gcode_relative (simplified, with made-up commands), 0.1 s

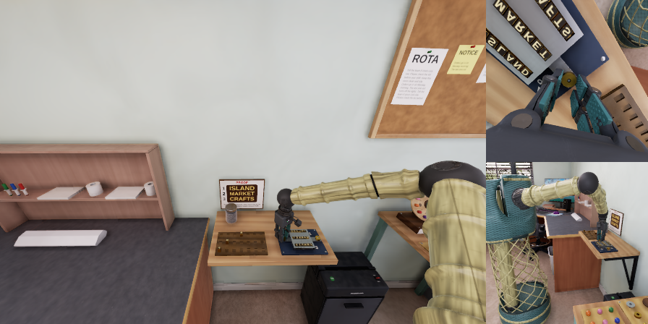R 672 -379 41, -1 0 -100, -31 95 0, 25. Base. Camera 139 -25 728, 88 -24 -41, -26 -96 0

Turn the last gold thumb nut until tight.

G91 G1 X0.0 Y-0.8 Z0.5 A0.2 B0.1 C-1.4 S0.0
